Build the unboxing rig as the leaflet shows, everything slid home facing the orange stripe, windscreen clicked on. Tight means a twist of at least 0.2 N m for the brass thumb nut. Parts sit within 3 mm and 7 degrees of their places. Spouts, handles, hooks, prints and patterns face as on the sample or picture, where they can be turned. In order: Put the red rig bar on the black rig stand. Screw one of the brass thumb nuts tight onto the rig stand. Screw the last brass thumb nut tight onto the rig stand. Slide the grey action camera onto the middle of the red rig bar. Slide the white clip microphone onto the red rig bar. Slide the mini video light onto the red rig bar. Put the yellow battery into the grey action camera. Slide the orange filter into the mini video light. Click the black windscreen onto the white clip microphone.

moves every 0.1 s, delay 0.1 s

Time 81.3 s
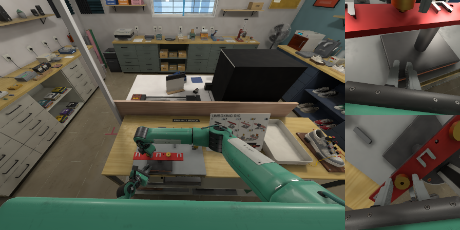C547 R458681327500600500592500460040e549611315 L459705316537556574590500456014e434648186 E501547

R500499499500446500500
R500499500500446501500
R501500500500446501500
R501499500500446501500
R501499500500446501500
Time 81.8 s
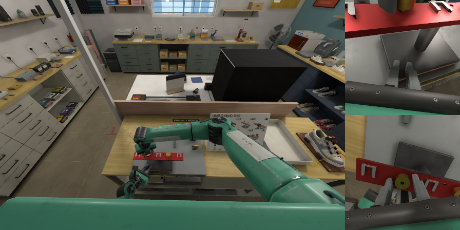C547 R458681327500600500581500559040e548603320 L459705316537556574590500456014e434648186 E501547

R501499499500446500500
R500500499500446500500
R500499500500446501500
R500499500500446501500
R500499499500446500500
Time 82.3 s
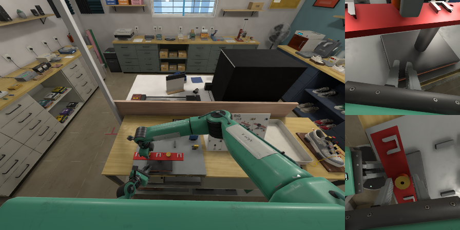C547 R458680327500600501490499600040e546595323 L459705316537556574590500456014e434648186 E501547

R500499499500446500500
R501500500499446501500
R501500499499446501500
R501499500500446501500
R500499499500446501500
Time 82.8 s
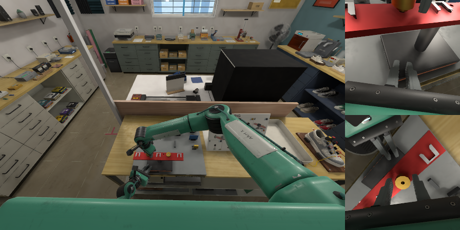C547 R458680327500600500409500542040e544590324 L459705316537556574590500456014e434648186 E501547

R500499499500446500500
R500499499500446500500
R501500499500446501500
R501500500500446501500
R501499500500446501500
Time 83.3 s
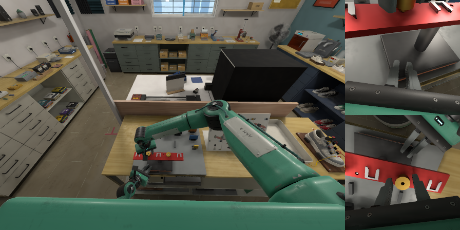C547 R458680327500600500417499444040e542586325 L459705316537556574590500456014e434648186 E501547

R501499500500449500500
R500499499500469500500
R500499499500490500500
hold
R500500500500500500460
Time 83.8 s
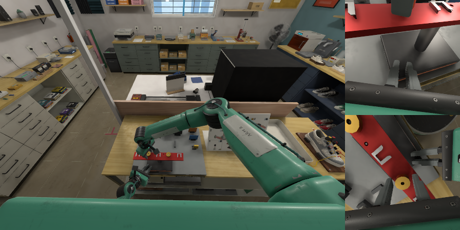C547 R458680327500600500453500412040e541584326 L459705316537556574590500456014e434648186 E501547

hold
hold
hold
R501499499500504500500
R501499499500523500500
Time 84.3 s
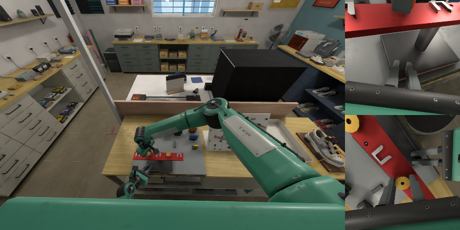C547 R458680327500600500451500413028e541584326 L459705316537556574590500456014e434648186 E501547

R501500499500543500500
R501500500500551499500
R501499500500552499500
R501500500500553499500
R501500500500554499500
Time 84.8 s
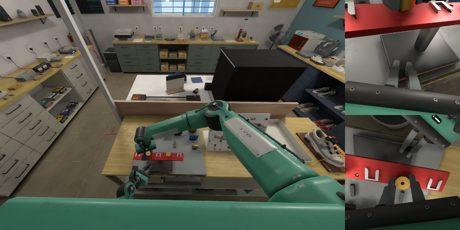C547 R458680327499600500401499486028e543587325 L459705316537556574590500456014e434648186 E501547

R501500500501554499500
R501500500500554499500
R501500500500554499500
R501499500500553498500
R501499500500553498500
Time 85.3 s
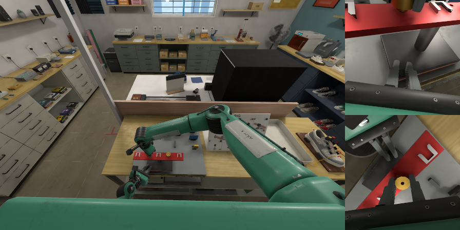C547 R458681327499600500437499577028e545592324 L459705316537556574590500456014e434648186 E501547

R502500500500553499500
R502500499499553499500
R502500499499553499500
R502500499499554499500
R502500499499554499500
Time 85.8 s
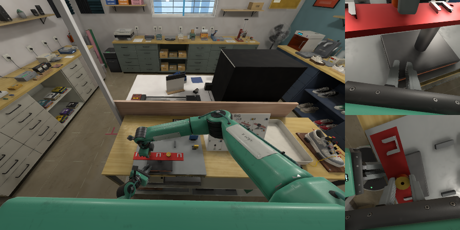C547 R458681327500600501533499594028e547598322 L459705316537556574590500456014e434648186 E501547

R502499499499553499500
R501499499499553499500
R501499499499553499500
R501499499499554500500
R501499499500553500500
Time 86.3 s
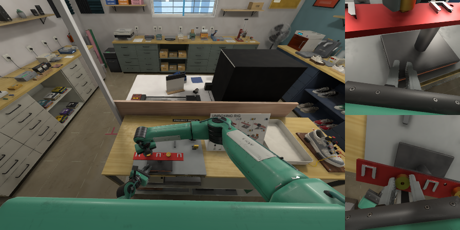C547 R458681327500600500598500521028e548605318 L459705316537556574590500456014e434648186 E501547

R501499498500553499500
R501499499499554500500
R501499499500553500500
R501499499500553499500
R501499499499554499500
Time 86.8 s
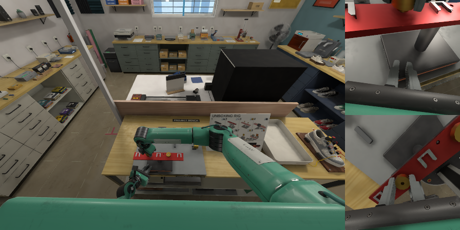C547 R458681327500600500569500428028e550614313 L459705316537556574590500456014e434648186 E501547

R500499499499553499500
R500499499499549499500
R500499499499530499500
hold
R500499499499502500500
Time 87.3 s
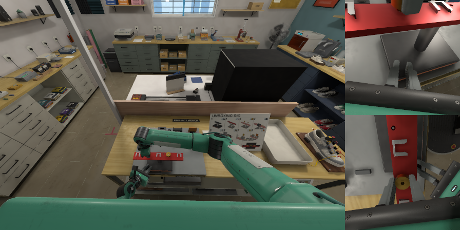C547 R458681327500600500508500400028e549620309 L459705316537556574590500456014e434648186 E501547

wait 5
R499499499
hold
hold
R499499499500500500512
hold
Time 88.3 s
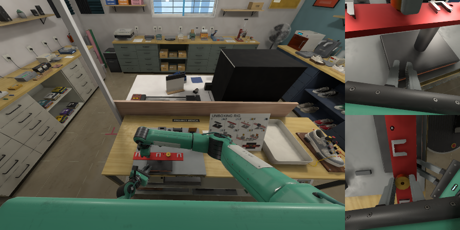C547 R458681327500600500508500400034e549620309 L458705316537556574590500456014e434648186 E501547

hold
hold
R501500500499487500500
R501500500500465500500
R501499499500451500500
